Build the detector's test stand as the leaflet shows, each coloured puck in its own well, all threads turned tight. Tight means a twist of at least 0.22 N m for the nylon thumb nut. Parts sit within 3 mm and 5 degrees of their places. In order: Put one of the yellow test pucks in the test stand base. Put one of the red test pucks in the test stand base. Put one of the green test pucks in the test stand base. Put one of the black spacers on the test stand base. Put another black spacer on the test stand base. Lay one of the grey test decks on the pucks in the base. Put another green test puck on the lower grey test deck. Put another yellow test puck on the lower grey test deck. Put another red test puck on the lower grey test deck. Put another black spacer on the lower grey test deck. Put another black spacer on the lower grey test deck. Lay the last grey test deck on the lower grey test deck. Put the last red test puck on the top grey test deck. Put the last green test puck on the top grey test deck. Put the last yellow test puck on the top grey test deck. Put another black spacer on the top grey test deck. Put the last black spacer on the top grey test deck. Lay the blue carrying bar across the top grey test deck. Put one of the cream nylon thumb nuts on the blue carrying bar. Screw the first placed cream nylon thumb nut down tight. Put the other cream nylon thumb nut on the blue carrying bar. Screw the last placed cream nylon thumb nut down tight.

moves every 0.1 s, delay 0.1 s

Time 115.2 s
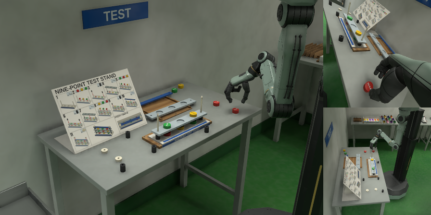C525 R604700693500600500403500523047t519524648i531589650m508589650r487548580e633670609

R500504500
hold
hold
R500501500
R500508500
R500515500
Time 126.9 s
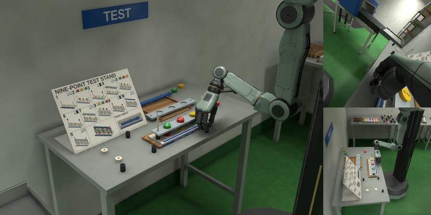C525 R558709638500600500433500425026t519534649i531579650m508579650r487548579e636670607

Rt500506500
Rt500505500i500493500m500494500
Rt500503499i500498499m500498499
Rt501509497i499496498m499496498r500500498
Rt501515494i499495497m499494496r500500496
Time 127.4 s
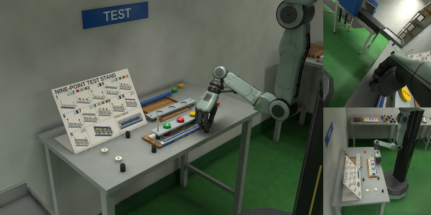C525 R558709638500600500433500425014t520539650i531572651m509571651r487548580e636670607

Rt501515495i499494498
Ri499493498m500494497r500500496
Rr500500497
Rr500500497
Rr500501497
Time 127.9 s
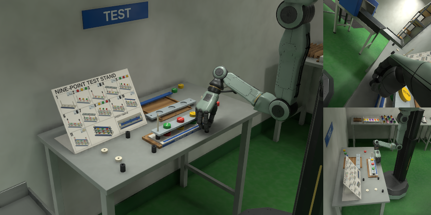C525 R558709638500600500433500425011t520541648i531572650m508571649r487549574e636670607

R500494500
R500483500r500501497
R500475501500503500500
R499471502500507500500r500501497
R499472503500511500500
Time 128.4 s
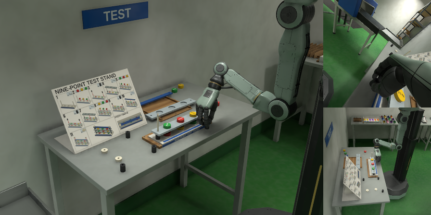C525 R558703638500600500432500427011t520541648i531572650m508571649r487550570e635670607

R499476504500515500500
R499480505500518500500r500501499
R499481505500518500500
R498481507500518500500
R498482508500518500500
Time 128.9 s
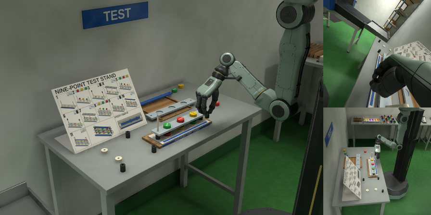C525 R557690640500600500414500449011t520541648i531572650m508571649r487551567e636670606

R498482510500518500500
R498482510500518500500
R497483511500517500500
R497484512500517500500
R497485513500518500500
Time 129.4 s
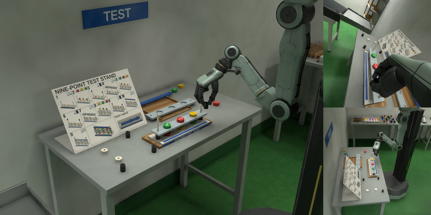C525 R556680646500600500402500481011t520541648i531572650m508571649r487551567e636670606

R497485513501518500500
R497485514501518500500
R497486514500518500500
R497487515500518500500
R497487516500517499500
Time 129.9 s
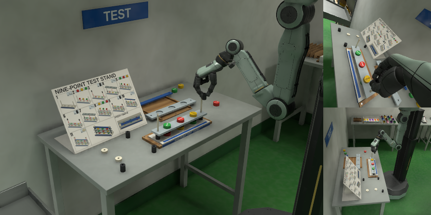C525 R555671653500600499401500517011t520541648i531572650m508571649r487551567e633670609

R496490516500515499500
R496496516501512500500
R497502513501508500500
R499507507
R500507502i498492497
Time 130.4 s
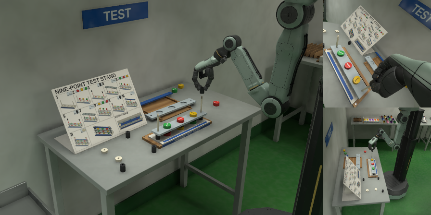C525 R553668662500600499409500541011t520541648i531572650m508571649r487551567e629670613

R500504500
hold
hold
hold
hold
R501501500
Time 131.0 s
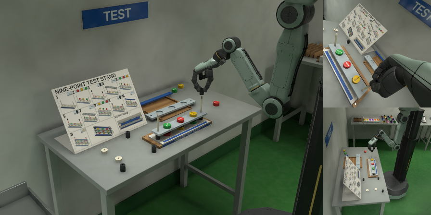C525 R553670662500600500409500542011t520541648i530572649m508571649r487551567e630670612

R502503499501500501500
R502505499
R501505499501500501500
R500505500
R500505500
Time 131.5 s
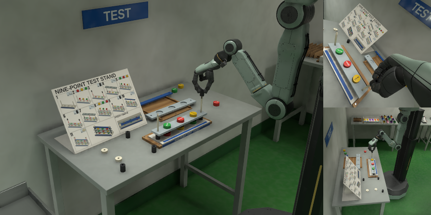C525 R553672662499600501409498542011t520541648i530572649m508571649r487551567e632670610

R500504500
hold
R500501500
hold
hold
R501511500
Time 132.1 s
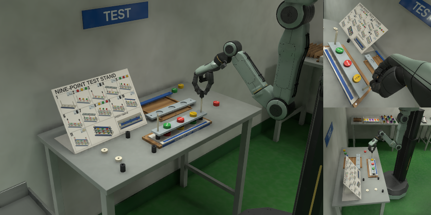C525 R553673662499600501409498542011t520541648i530572649m508571649r487551567e634670609

R501524500
R500531500
R500533499
R500530499
R500524500
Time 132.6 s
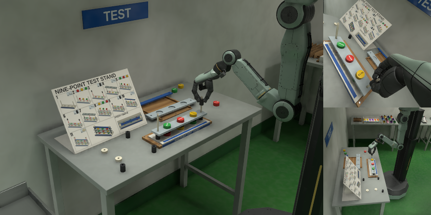C525 R553686662499600501409499542011t520541648i530572649m508571649r487551567e640670603

R500517500
R500511500
R500506500
hold
hold
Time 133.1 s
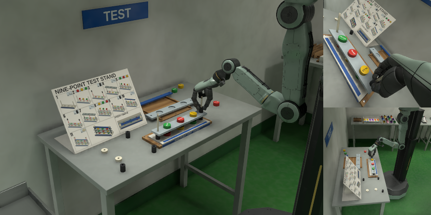C525 R553695662499600501409498541011t520541648i530572649m508571649r487551567e643669600

hold
Rt500507498i499496499m500497499
Rt500500499i500499500m500499500
Rt500499500i500501500m500501500
hold
Rt501500500i500501500m500502500
Rt500499500i500501500
